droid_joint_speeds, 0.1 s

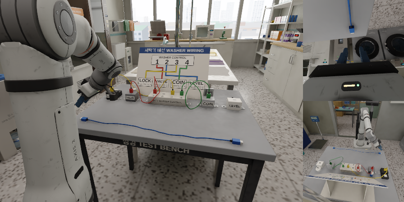R joints -5 3 114 52 61 80, 494 192 92, 13 70 -70, -98 18 0, 36. Torso joints 215. Camera -117 -192 373, 91 13 -40, 12 -99 -3

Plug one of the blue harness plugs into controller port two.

[0.00, 0.01, 0.02, 0.01, -0.02, -0.03, 0.67, 0.000]
